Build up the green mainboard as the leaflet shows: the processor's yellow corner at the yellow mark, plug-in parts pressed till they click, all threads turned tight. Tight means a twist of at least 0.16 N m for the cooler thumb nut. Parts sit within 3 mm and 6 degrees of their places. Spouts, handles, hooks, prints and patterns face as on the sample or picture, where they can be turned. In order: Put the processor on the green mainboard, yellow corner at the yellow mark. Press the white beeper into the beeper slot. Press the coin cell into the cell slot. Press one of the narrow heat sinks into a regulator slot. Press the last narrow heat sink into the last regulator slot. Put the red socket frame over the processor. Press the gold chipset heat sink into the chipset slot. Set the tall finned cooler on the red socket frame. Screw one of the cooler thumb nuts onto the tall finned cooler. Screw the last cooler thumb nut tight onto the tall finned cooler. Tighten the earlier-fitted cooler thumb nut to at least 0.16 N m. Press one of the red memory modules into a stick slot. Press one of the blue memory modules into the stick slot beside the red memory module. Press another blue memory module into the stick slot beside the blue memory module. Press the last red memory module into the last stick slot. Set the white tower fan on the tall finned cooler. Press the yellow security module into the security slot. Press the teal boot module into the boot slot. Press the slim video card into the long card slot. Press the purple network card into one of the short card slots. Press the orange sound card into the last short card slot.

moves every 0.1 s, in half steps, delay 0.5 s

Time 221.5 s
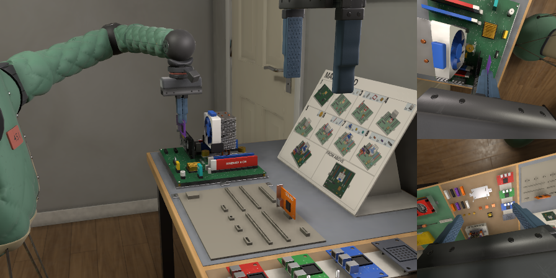C516 R530522378500600500474500597110e425494312 L479578563500600500403500474001e412523666

hold
hold
hold
L497508501
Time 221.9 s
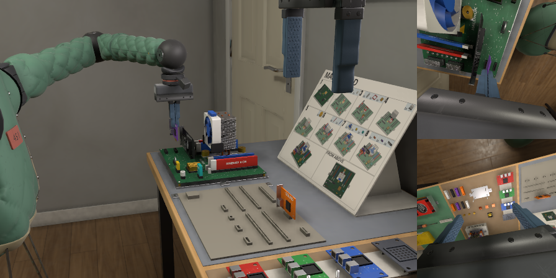C516 R530521378500600500474500597110e425494312 L473587579500600500403500474001e392530675

L497518501
L497520501
L499516502
L497518501
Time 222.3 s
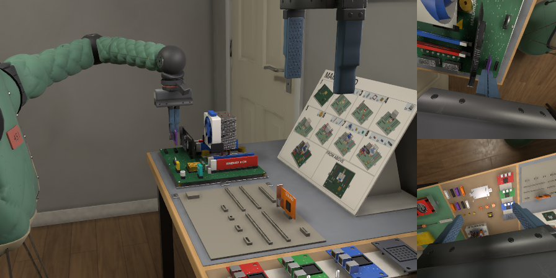C516 R530522377500600500474500597110e425494312 L472590581500600500403500474001e390533676

L496524501
L496536501
L497546501
L497540501
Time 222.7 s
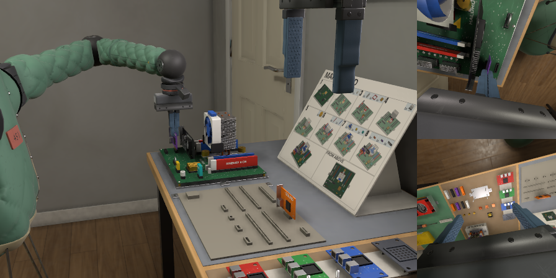C516 R530522378500600500474500597110e425494312 L472593581500600500403500474001e390534676

L497538501
L497526501
L496514501e504500499
L496506501
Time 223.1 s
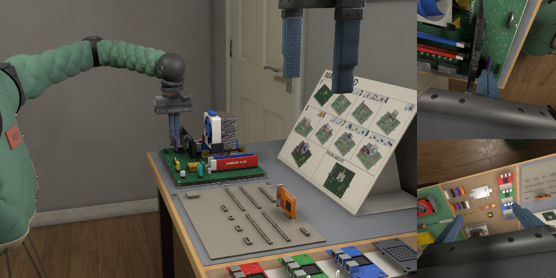C516 R530522377500600500474500597110e426494312 L472595581501600501403501474001e390535676

L496502501
hold
hold
hold
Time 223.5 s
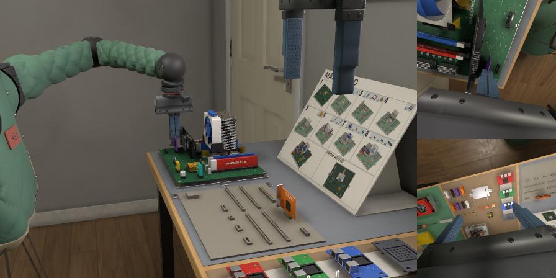C516 R530522378500600500474500597110e426493312 L472595581500600500403501474001e390536676

hold
L497498501
hold
hold
